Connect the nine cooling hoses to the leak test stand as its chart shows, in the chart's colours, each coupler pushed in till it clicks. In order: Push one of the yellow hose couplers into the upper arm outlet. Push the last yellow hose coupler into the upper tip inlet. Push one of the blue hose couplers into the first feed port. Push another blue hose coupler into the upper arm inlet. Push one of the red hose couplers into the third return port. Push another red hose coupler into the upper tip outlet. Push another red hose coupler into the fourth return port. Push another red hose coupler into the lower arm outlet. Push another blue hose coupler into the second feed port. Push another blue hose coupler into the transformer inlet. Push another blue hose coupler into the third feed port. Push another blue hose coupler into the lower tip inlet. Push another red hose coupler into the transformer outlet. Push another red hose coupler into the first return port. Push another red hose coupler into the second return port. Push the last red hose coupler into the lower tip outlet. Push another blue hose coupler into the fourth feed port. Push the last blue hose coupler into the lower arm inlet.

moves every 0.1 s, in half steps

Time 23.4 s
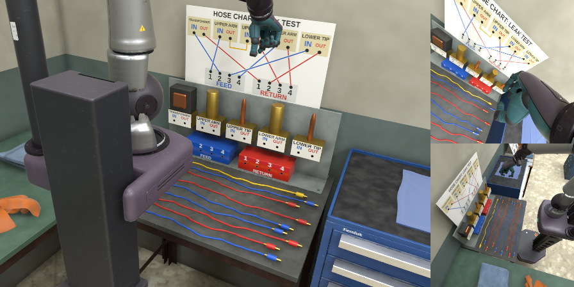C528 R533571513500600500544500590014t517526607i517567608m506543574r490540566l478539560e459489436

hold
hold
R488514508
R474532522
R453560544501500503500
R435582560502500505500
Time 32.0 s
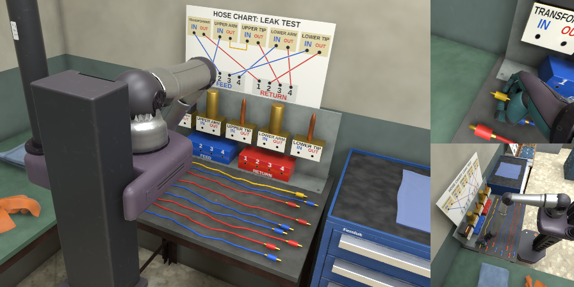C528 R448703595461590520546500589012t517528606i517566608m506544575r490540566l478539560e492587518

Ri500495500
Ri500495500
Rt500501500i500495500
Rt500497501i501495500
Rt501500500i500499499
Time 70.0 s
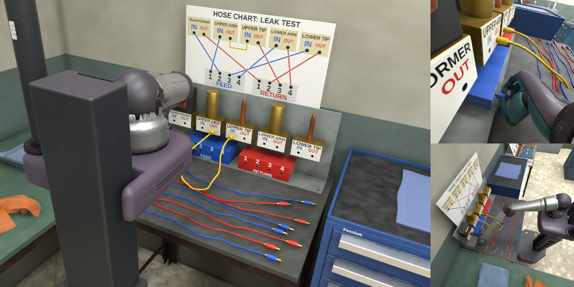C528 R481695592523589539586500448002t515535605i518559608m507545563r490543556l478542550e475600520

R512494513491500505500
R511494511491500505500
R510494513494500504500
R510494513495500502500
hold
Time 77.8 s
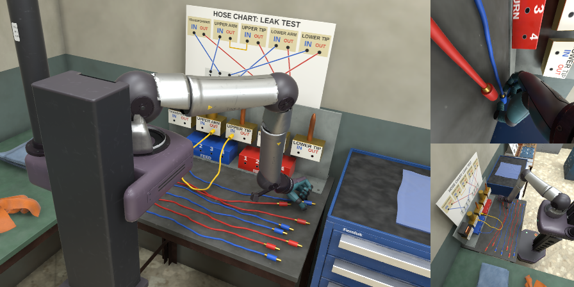C528 R591702516572567481525500597014t517527606i517568608m507543574r490540566l479539559e542581469

hold
Ri500495500
Ri501495500
Ri501495500
Rt500501500i501495500
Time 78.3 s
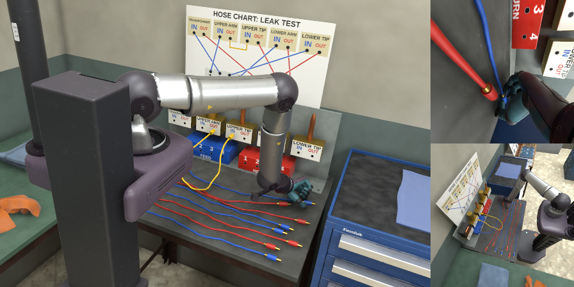C528 R591701516572567481525500597006t517532606i518561608m507543574r490540566l479539559e542581469

Rt500503500i500497500
Rt501502499i501496498
Rt502510495i502490494m500500497r500501498l500501498
Rt502516490i503484489r500500497l501500497
Rt502516491i503485490m500500497l501501497
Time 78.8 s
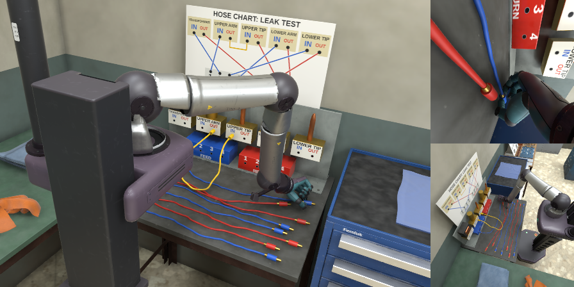C528 R591701516572567481525500597004t518533606i519559608m507543572r490541564l479539558e542581469

Ri503484490m500500497r500500497l501501498
Rt501516491i502483489m500500497r500500497l500500498
Rm500500497l500500498
Rm500500497r500500497l500500498
hold
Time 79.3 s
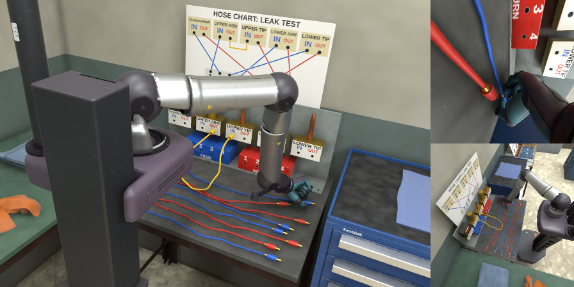C528 R591701516572567481525500597003t518533606i519559608m507543567r490540560l479540554e542581469

Rm500500497r500501497l500501498
hold
hold
R496478499500498500500m500501498r499501498l500501498
R496452499
R500412500498494499500t502515492i502484490
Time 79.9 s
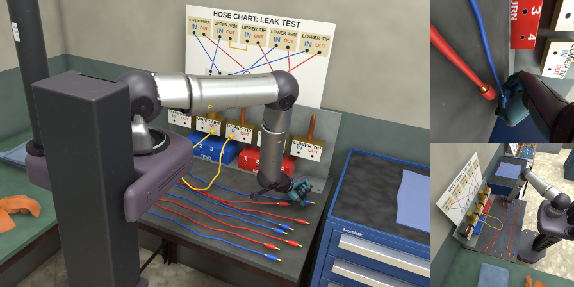C528 R591699516572567482524500597004t518533606i520559608m507544563r490542556l478542551e542579469

R500382500498494499500t501510495i501488493m500501499r500501499e500386485
R496362500496490499500t501506497i501492496m500501499e493366480
R485356505496488499500t500507496i501491495r500502499e485362479
R457372522494478500500t501509495i502489494r500501500
R429396539491470501500t501511494i502488493
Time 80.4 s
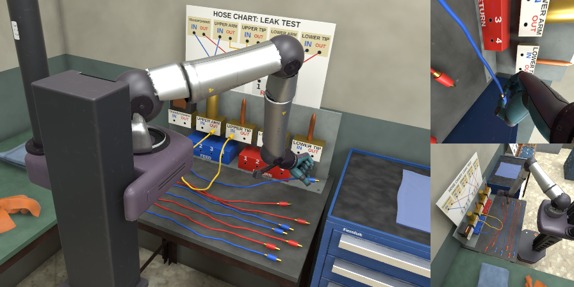C528 R589675517573566486517502599004t518533606i518559608m507545562r490543555l478542551e540556466

R401430555489462500500t501513492i503486491
R384458566489458500500t501515491i503485490e468448532
R373478570487456499500t501514492e469466540
R371486572487456499500t500509495i502489494e470476542
R368490573487454499500t500506497i502492496
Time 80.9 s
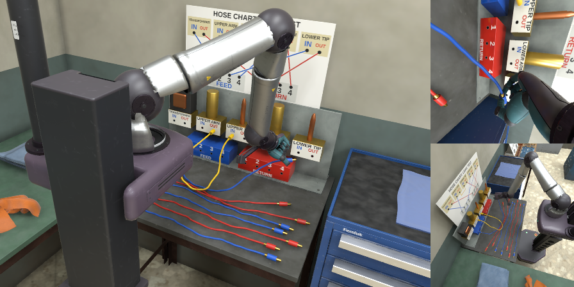C528 R569666530575566501490510599004t519533606i518559608m507545562r490543556l478542551e534544472

R368490573489454500500
R370490573488454502500t499506496
R370492573487454501500e457482554
R370492573487456501500e455484553
R370490573487454499500
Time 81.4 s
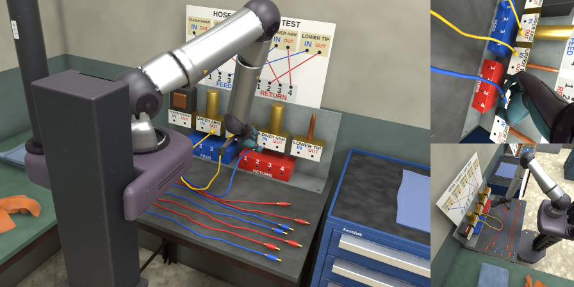C528 R544665546572567518461518590004t518533606i519559608m507545562r490543556l478542551e527540482

R370490573489454500500t500506497i501492495
R370490573489454500500t501507496i501491494
R372490574487454501500t501509495i502489493
R372490574487456501500t501511494i502487492e443490551
R372490574487456501500t501513493i502486491e445494547
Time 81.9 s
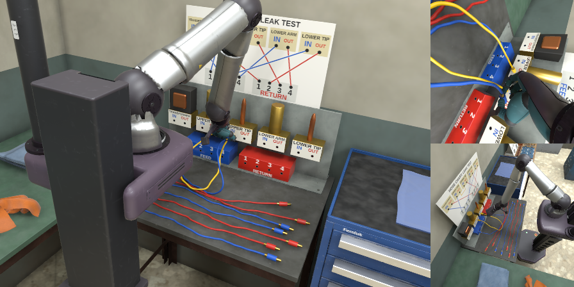C528 R519663562564569533436525573004t518533606i519559608m507545562r490543556l478542551e516537492

R372490574489456500500t502514492i503484490
R374492575489454500500t502516491i503483489
R377498576489456500500
R398516578489460500500
R424534578491468501500
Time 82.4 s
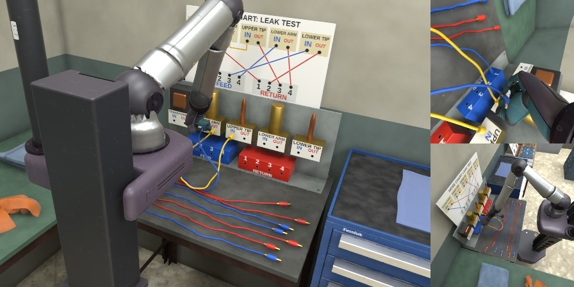C528 R495663577553572545418530549003t517534605i518558607m507545562r490543556l478542551e506539502

R455546564493478502500
R481546548
R496536531
R503526519
hold
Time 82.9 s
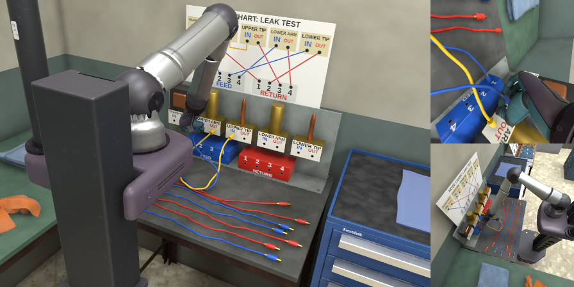C528 R490671588548574547414531540002t517535605i518558607m507545562r490543556l478542551e505549507

Rt502513493i503486491
Rt501509496i502489494
Rt501504498i501493496r500501499
hold
hold
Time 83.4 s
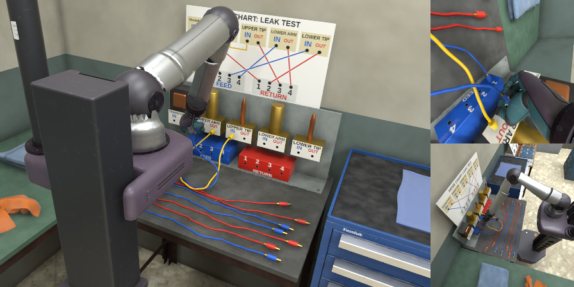C528 R490672588548574547414531540003t518534606i518559608m507545562r490544555l478542551e505550508

hold
Rr500499501
hold
R501498496
hold
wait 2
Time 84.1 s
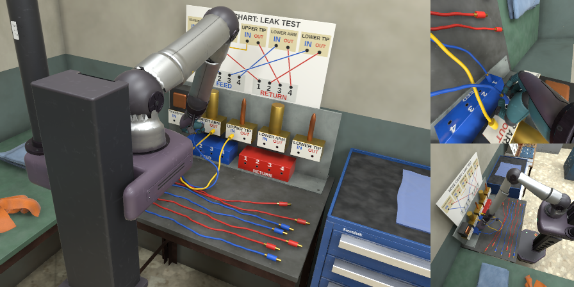C528 R490672588548574547414531540004t518534606i518559607m507545562r490543556l478542551e505550507

R504502500497502501500
R508506501495504502500
R511508504492504503500
R512506507492504503500
R510504508
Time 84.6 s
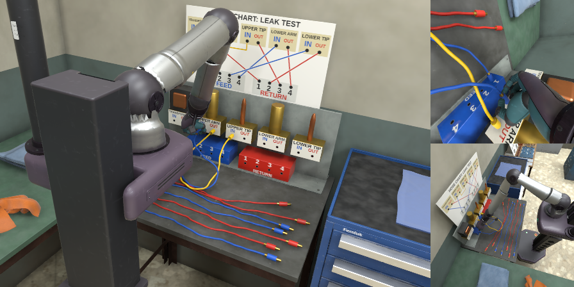C528 R492673589548576544414531540004t518534606i518559607m507545562r490543556l478542551e505551508

R508500507
R504500506
R504498506
R504498506
R504498506
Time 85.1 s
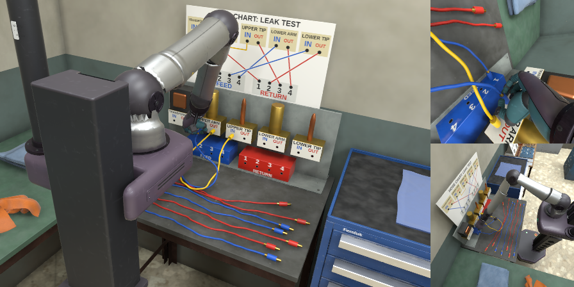C528 R493674591548577543414531540004t518534606i518559607m507545562r490543556l478542551e505553508

R503496508
R503492508
hold
Rt500506497i502491496
Rt500508496i502489495
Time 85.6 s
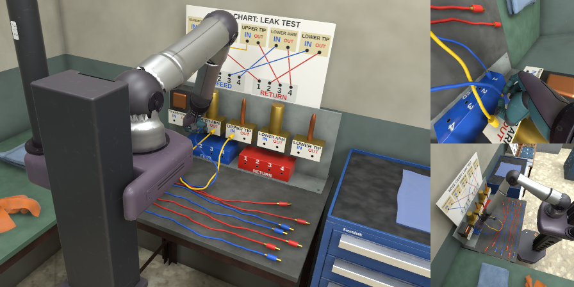C528 R493673592548577543414531540004t518534606i519559607m507545562r490543556l478542551e505553509

Rt501510495i503488493
Rt501512494i503486492
Rt501514492i502485490
Rt502516491i502484489
hold
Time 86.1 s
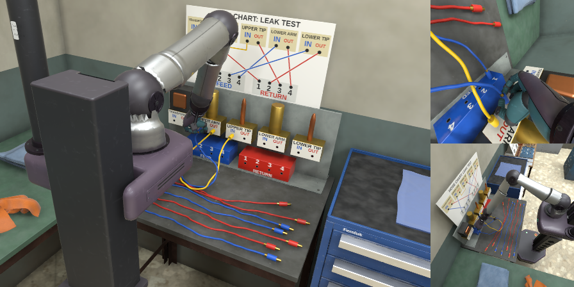C528 R493673592548577543414531540003t518534605i518559608m507545562r490543556l478542551e505553508

Rt502515492
R504494506504498500500t503520488i505479485
R506490511510492497500t503521487i505479484
R510488519515486495500t503523486i506476483
R513488520518484492500
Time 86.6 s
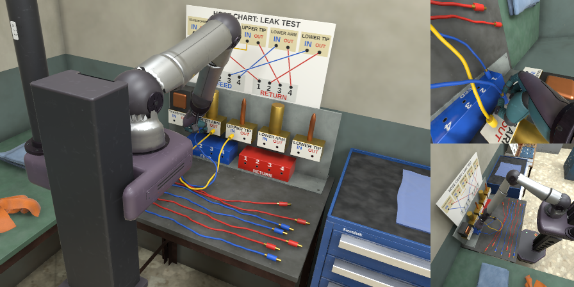C528 R493673593546575548412531537003t520534605i518559608m507545562r490543556l478542551e507554508

R513488520518482492500
R514488519517482494500
R516488519512484496500
R516488519504488500500
R514490519497494501500
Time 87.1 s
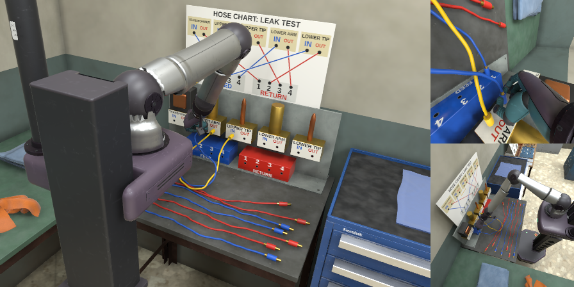C528 R493672594542571557409531529002t523535605i518559608m507545562r490543556l478542551e515560504

R512492518495498502500
R513492520493502502500
R513492520493504502500
R513492520493504502500
R514492519493504502500
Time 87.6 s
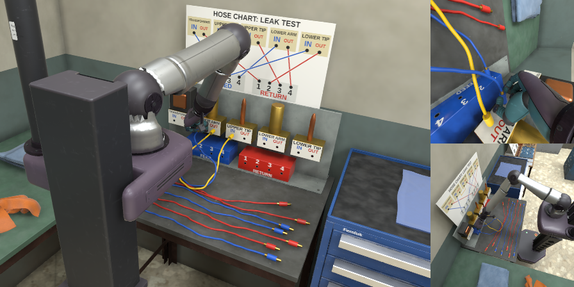C528 R493673595541575552409531527002t524535604i518558607m507545562r490543556l478542551e514560504

R514492519495504502500
hold
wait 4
R516490519
hold
R517488522497502501500
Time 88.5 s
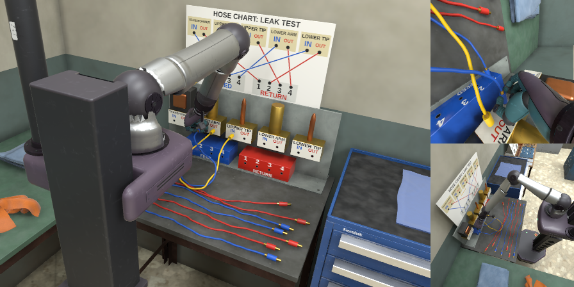C528 R493673595540577550409531527001t524536604i518558607m507545562r490543556l478542551e513560505

R517486522495504502500
R517488522497506503500
R515490521502508501500
R515492521508508497500
R517494522513506494500
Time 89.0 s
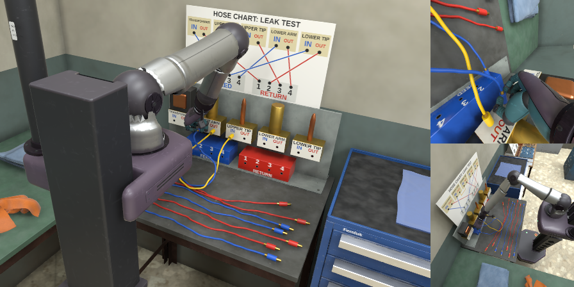C528 R493672595540578548409530527001t524536604i518558607m507545562r490543556l479542550e513560505

R518494520511500494500
R520492521508494497500
R520490521500492500500
R520488521494494504500
R520488521495500502500
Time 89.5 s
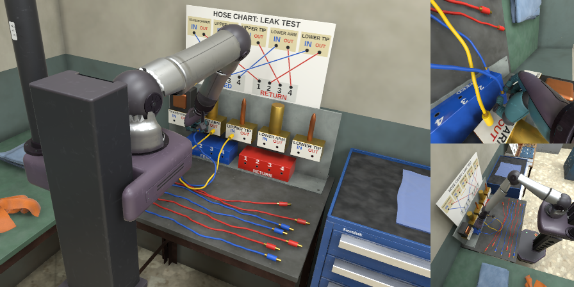C528 R493673595539576551408531525001t524536604i518559607m507545562r490543556l478542551e515561504

R517490522499506502500
R517490522503508499500
hold
hold
hold
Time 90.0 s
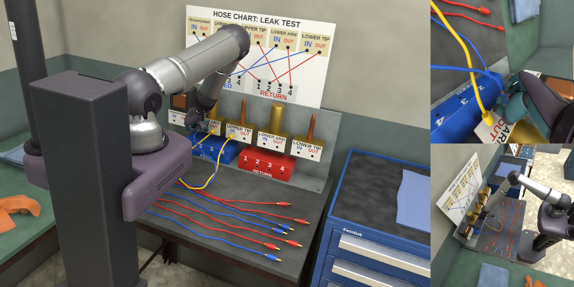C528 R493672595540577550408531526001t524536604i518559607m507545562r490543556l479542550e514561504

R502500501500500500500t498520488i505477485
R506496502500504500500t498510495i502488494
R509492504502506501500t500499500i500499500
R508490501502508501500t500498500i500502500
R508492497503508499500t500496502i499504500
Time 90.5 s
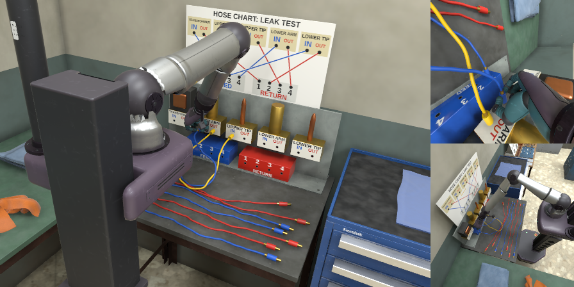C528 R493672595541576550409530528004t525534604i518561608m507545562r490543556l479542550e514559504

R504492495t497491501i499508499m500499503r500499502l500499502
R501496492500508500500t496490501i499508499m500498507r500499504l500498504
R495498485505510498500t494494501i499505500m500499508l500498508
R489498474512514496500t495499501m500499507r500499506
R485498468516516493500i500499501m500500505l500499506
